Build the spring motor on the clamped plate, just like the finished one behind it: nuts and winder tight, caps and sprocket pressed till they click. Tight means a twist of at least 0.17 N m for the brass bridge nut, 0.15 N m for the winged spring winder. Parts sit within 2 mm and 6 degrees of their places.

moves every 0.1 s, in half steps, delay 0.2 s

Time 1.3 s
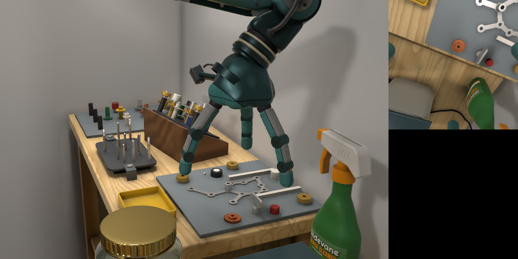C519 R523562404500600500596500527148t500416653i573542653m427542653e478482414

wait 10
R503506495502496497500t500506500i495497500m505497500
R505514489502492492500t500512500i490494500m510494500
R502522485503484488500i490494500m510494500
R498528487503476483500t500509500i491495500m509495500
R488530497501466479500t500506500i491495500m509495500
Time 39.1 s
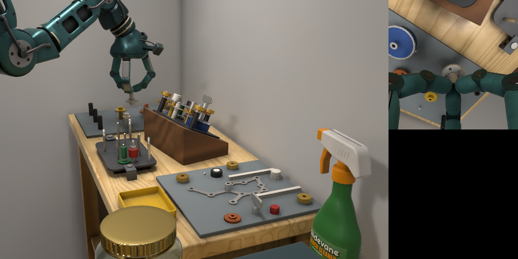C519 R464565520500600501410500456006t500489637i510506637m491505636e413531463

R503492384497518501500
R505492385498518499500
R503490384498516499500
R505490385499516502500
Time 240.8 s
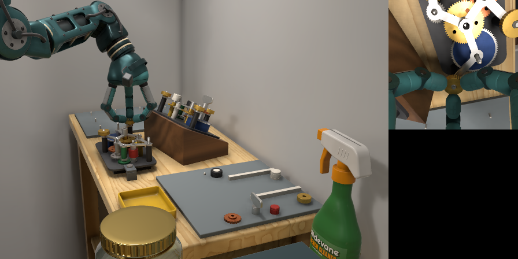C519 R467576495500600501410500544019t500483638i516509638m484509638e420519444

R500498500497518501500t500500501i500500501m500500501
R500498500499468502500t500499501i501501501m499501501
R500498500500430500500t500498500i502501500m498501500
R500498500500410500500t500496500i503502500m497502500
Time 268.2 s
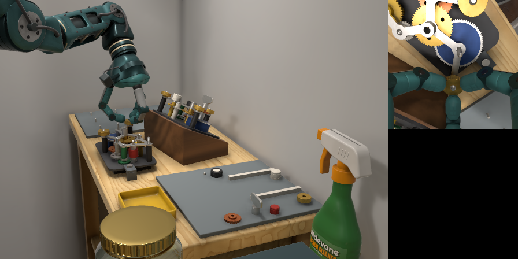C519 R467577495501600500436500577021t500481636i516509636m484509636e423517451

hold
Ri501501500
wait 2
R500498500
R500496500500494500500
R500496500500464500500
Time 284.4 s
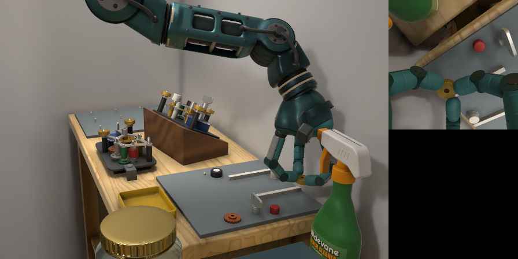C519 R551578422501600500425500567018t500479637i508505635m481511637e474501429

R500454500e502452501
R500452500e502452501
R500454500e502452501
R498456499e502452501
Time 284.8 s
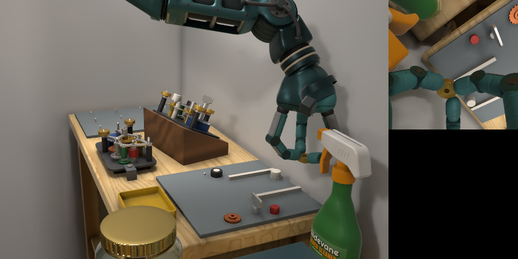C519 R551568422501600500425500567018t500479637i508505636m481511637e474491429

R500464500e507446500
R500478500e507460500
Re504482500
hold
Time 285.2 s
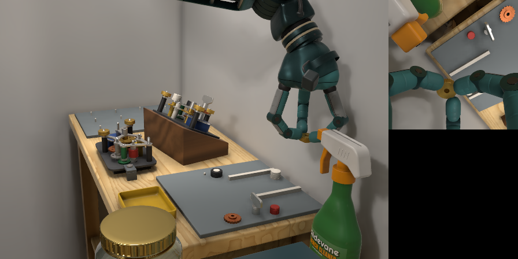C519 R551559422501600500425500567018t500479637i508505636m481511637e475481429

Rt500506496m506496496
hold
hold
R478502512500492500500
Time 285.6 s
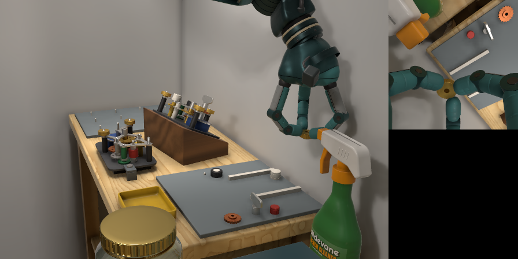C519 R551558422501600500425500567018t500479637i508505636m481511637e475479429

R455506527500482500500
R426514544499472502500m507495495
R411512553500466500500i499499500m506495496
R399516557500462500500t500506495i498499499m507495495
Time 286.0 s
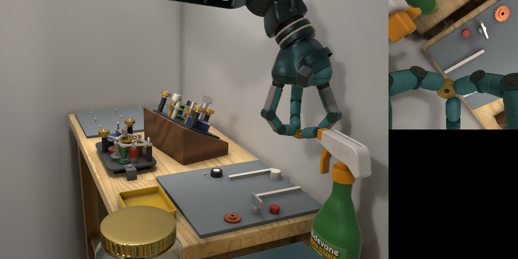C519 R547559424500600500422500562018t500479636i508505636m481511637e468486430

R399514557500462500500t500507495i497498498m508494494
R402514557502462501500t500508495m509494494
R403516558502462501500m509494494
R402516560501460503500m509494494
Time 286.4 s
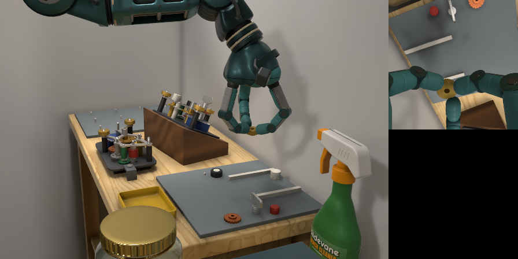C519 R527562436501600500409501540018t500479636i508505636m481511637e446501432

R400516558501462503500m509494494
R400516558502462501500
R402516557500462500500
R403516558500462500500
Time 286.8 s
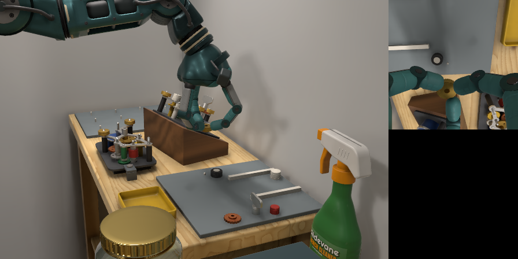C519 R507565448500600500401500514018t500479636i508505636m481511637e427508431

R408516554502464501500
R431518540502472501500
R459516524502484501500
R484510511501494503500
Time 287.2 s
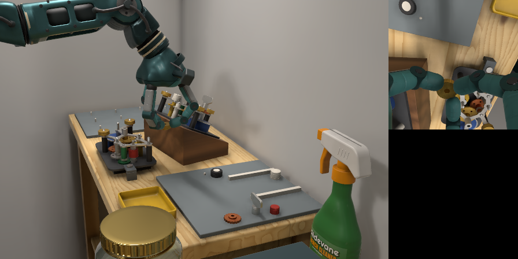C519 R487568460501600499401500487018t500479636i508505636m481511637e412510426

R495504504t500506496i499499499m506495495
R502500501502500501500m506495496
Rm506495496
Rm506495496
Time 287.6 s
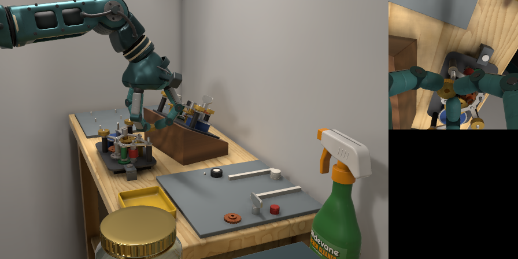C519 R481571463500600500402499479018t500479636i508505636m481511637e409510425

R498500499m506495496
R499502497m506495496
R499506494m506495496
R498508492m506495496
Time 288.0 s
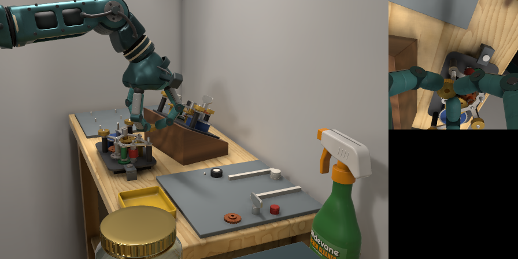C519 R482571463500600500402500479018t500479636i508505636m481511637e409510425

R496508491m506495496
R498506492m506495496
R499508494m506495495
R498510496498500499500m506495495
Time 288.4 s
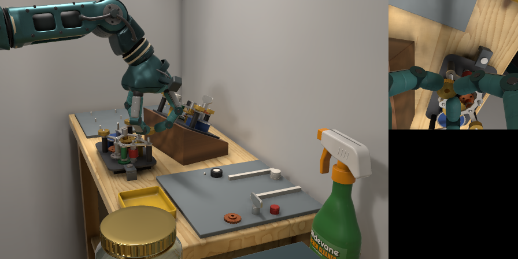C519 R481572462500600500402500479018t500479636i508505636m481511637e408510424

R499510497m506495495
R500510500m506495496
R502510501m506495496
R500510500m506495496
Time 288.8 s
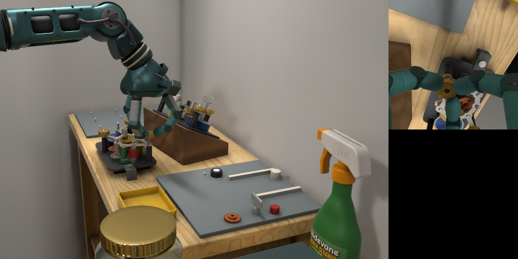C519 R481574461500600500402500479018t500479636i508505636m481511636e407510424

R500510500m506495496
Rm506495496
R500502500m506495496
Ri499499500m507494495
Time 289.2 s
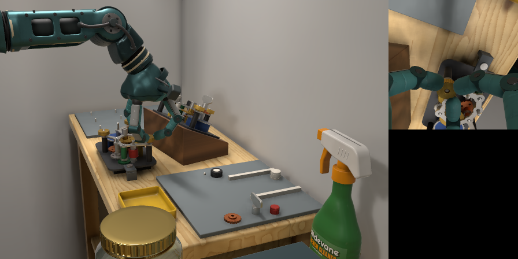C519 R481576461500600500402500479018t500479636i508505636m481511636e408510424

Rm507494495
Rt500504497m505496496
Rt500502499i499500500m502498499
Rt500499500i501500500m499500500
Rt500498500i501501500m499501500
Rt500497500i502501500m498501500
Rt500497500i503502500m497502500
Rt500499500
Rt500501500i506504501m499500500
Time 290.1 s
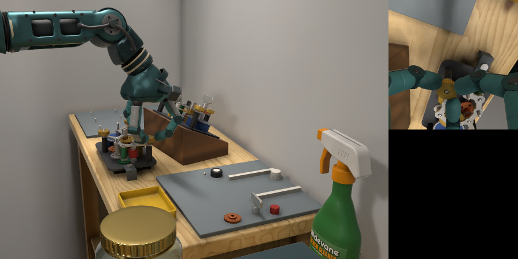C519 R481576461500600500402500479022t500477636i510506635m480512637e408510424

Ri508505501m502499500
R501500506
R502500508
R503500511
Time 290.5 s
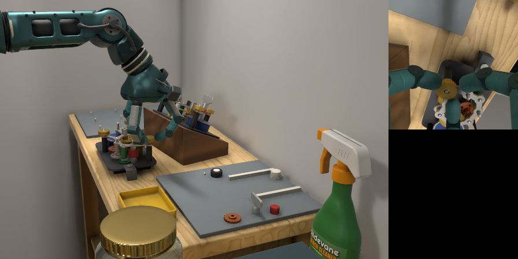C519 R481576461500600500402500479027t500477636i516509636m479512637e408510424

R503500511
hold
hold
hold
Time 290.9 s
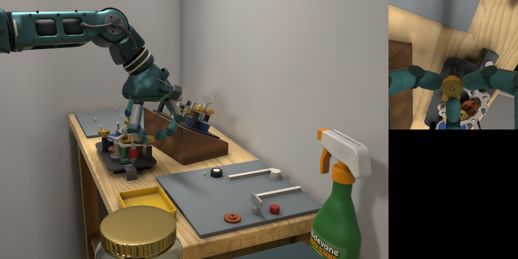C519 R481577463500600500402500479028t500477636i519511636m480511636e409510425

Rt500506500i496498500m504498500
hold
Ri496498500m504497500
Rt500499500i496498500m504497500
Rt500500499i498499499m501499499
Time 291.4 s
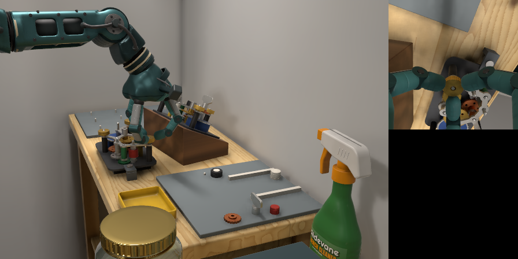C519 R482576463500600500402500479022t500481636i517510637m483510637e409510425

Rt500502498i495497497m504498497
R500502500500520500500
R500502500500558500500t500503499m504497497
R500500500500588500500t500503499
R500502500500606500500
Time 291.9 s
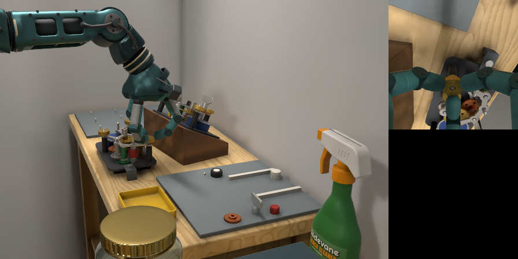C519 R481576463500600500401500484020t500481636i515509636m484509636e409510425

R502502501500614500500
R502502501500616500500
R502502501500618500500
R502502501500618500500
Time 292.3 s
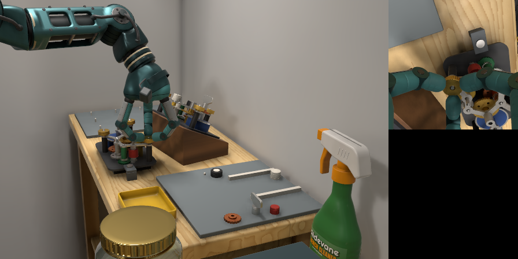C519 R481576463500600500414500551020t500481636i515509636m484509636e416509431

R501500498499608502500t500502499i498498498m503498498
R501498498499566502500t500501500i499499500m501499500
R501496498501516503500t500499500i501500500m499500500
R500498500502454501500t500497500i501501500m499501500
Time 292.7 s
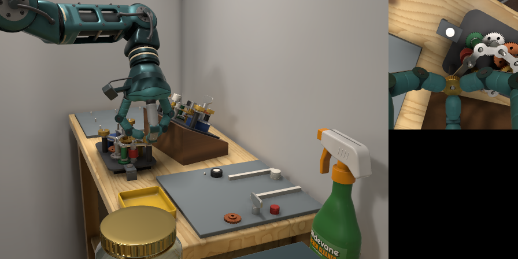C519 R481576463501600500478500597020t500481636i515509636m484509636e427507439

R500500500502408501500m498501500
R498500499500386500500m498501500
R498500499500382500500i502501500
R499500502500382500500t500500501
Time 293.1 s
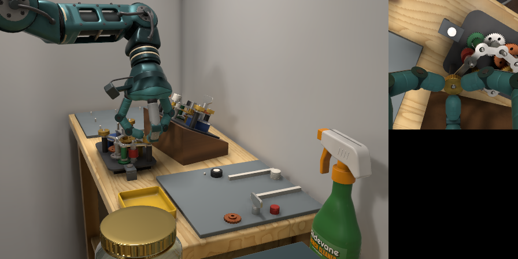C519 R482576463500600500458500591022t500480636i516509637m483510636e424507438

R500500500502384501500
R500500500503392499500
R498500499503400499500t500501500i499499500m501500500
R500500500501430498500t500505500i496497500m504498500
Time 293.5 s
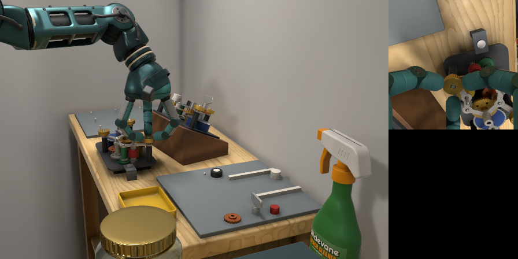C519 R481576463499600499404499529025t500479636i518510637m482510636e414509428

R503504499499468497500t500505500
R500506500500518500500t500505500i496497500m504498500
R498504499500564500500t500499500i499500500m501500500
R498506499500594500500t500502498i496498497m504498497
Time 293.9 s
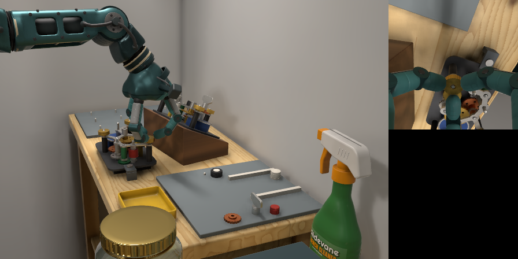C519 R482576463500600500402500480019t500482636i516509637m484509636e409510425

R498506499500610500500t500504497i492496495m507496495
R500504500500618500500t500503498i495497497m504498497
R500504500499620502500m505497497
R500504500499620502500t500504498i494497497
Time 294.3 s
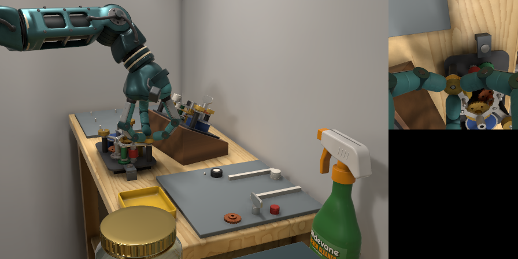C519 R482576463500600501406500535019t500482636i516509636m485509636e414509429

R500504500497620501500i493496496m506496496
R500502500497604501500t500503499i496498498m504498498
R500500500497560501500t500501500i499500500m501500500
R500498500499504502500t500499500i501500500m499500500
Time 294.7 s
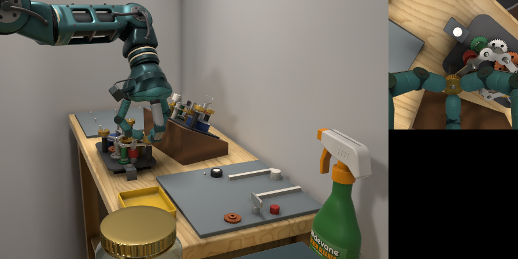C519 R482576463500600501463499593019t500482636i516509636m485509636e425507438

R500498500500446500500t500498500i502501500m498501500
R498498499500404500500t500497500
R499500497498386499500i502501500m498501500
R499500497499382497500t500499500m498501500
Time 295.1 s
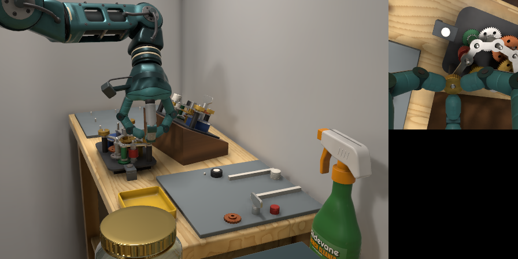C519 R482576464500600501472499596021t500481636i516509636m484509636e426507439

R498500499501382498500
R498500499500386500500
R501500498500394500500
R501500498501404498500t500503500i498499500m502499500
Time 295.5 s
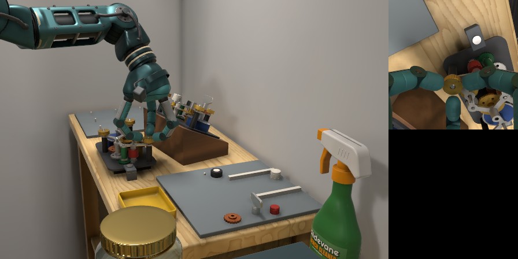C519 R481576463500600500410500544025t500479636i518510637m482510636e415509430

R503502499501436498500t500505500i496497500m504498500
R501504498501478498500t500505500
R500504500500530500500t500504500i496497500m504498500
R498504499500572500500t500500499i498499499m501499499
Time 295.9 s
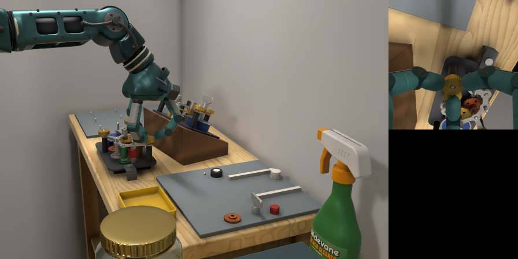C519 R481576463500600500402500481022t500481636i517510637m483510636e409510425

R498504499499598502500t500502498i495497497m504497497
R498506499499612502500i495497496
R500504500498618499500
R500502500498620499500
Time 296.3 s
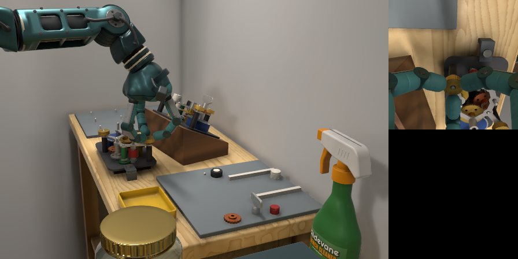C519 R481576463500600501402500520019t500482636i515509637m484509636e412510427

R500502500498620499500
R500502500499620502500
R500500500499594502500t500501499i498499499m502499499
R501498498497550501500t500501500i500500501m501500500
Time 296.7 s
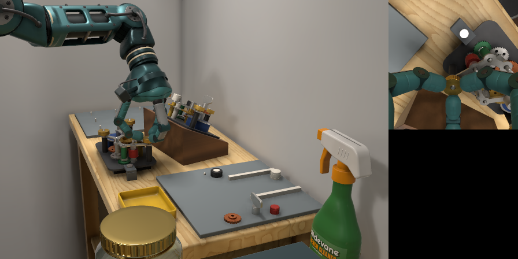C519 R481576463501600501448499586019t500482636i515509636m484509636e422508436

R500498500497490501500t500499500i501501500m499501500
R500498500500434500500t500498500i502501500m498501500
R500500500500398500500t500497500
R499500497500384500500i502501500m498501500
